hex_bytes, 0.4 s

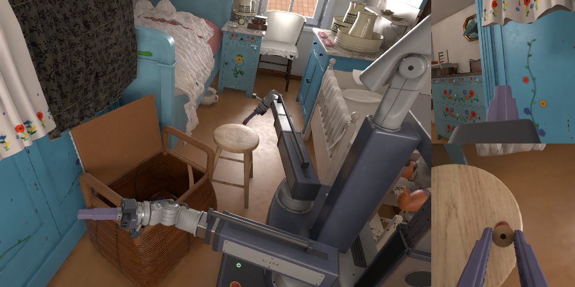R 285 878 1485, -48 84 24, 45 0 89, 29. L -298 612 474, -91 -27 -31, -33 0 95, 0. Camera 1404, 5 59 81, 100 -9 0

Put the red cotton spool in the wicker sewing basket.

8766FC80082A8877DAFFF800801800800800800FF0
